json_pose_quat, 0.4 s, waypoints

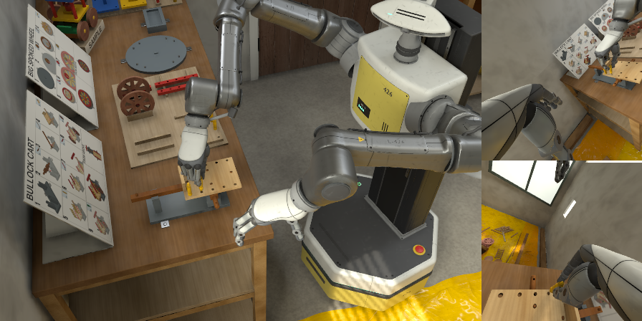R 719 1 151, 3 4 -100, 69 73 5, 1, tips 16 38 134, 17 62 135, 7 49 68, -11 47 60. L 688 321 293, 0 0 -100, -86 52 0, 104, tips 9 10 133, 25 -112 135, 7 -113 135, -11 -113 131. Base. Camera 996 826 1174, -29 -60 -74, -88 47 -3
{"right": {"position": [0.719, 0.001, 0.151], "rotation": [0.009, 0.370, 0.929, 0.023], "gripper": 0.001, "thumb": [0.016, 0.038, 0.134], "index": [0.017, 0.062, 0.135], "middle": [0.007, 0.049, 0.068], "ring": [-0.011, 0.047, 0.060]}, "left": {"position": [0.688, 0.321, 0.293], "rotation": [0.002, -0.492, 0.871, 0.000], "gripper": 0.104, "thumb": [0.009, 0.010, 0.133], "index": [0.025, -0.112, 0.135], "middle": [0.007, -0.113, 0.135], "ring": [-0.011, -0.113, 0.131]}, "base": [0.000, 0.000, 0.000]}

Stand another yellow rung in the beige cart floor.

{"right": {"position": [0.720, 0.001, 0.150], "rotation": [0.000, 0.370, 0.929, 0.008], "gripper": 0.000, "thumb": [0.018, 0.047, 0.132], "index": [0.018, 0.054, 0.133]}, "left": {"rotation": [0.002, -0.492, 0.871, 0.001]}}
